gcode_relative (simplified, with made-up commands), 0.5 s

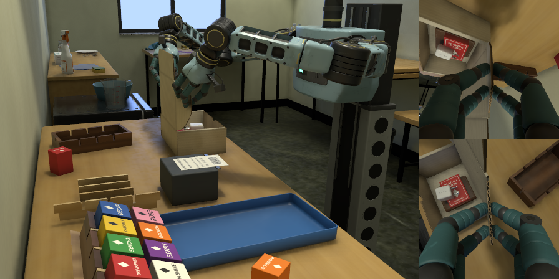R 596 -141 982, 27 51 -81, 89 -46 1, 0, tips 18 -7 130, 19 7 130, -19 8 131, -19 -6 130. L 597 140 982, 26 -51 -82, 89 45 1, 0, tips 19 8 131, 19 -5 130, -19 -6 131, -19 7 131. Base. Camera 915 1276 1234, -31 -90 -30, -95 32 1

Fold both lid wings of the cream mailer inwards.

T1 G91 G1 X-16.4 Y22.3 Z0.0 A-0.2 B0.0 C-38.9 S0.0
T1 M100 (index) 0.0 0.9 1.1
T2 G91 G1 X-16.7 Y-22.5 Z0.4 A0.1 B0.0 C38.6 S0.0
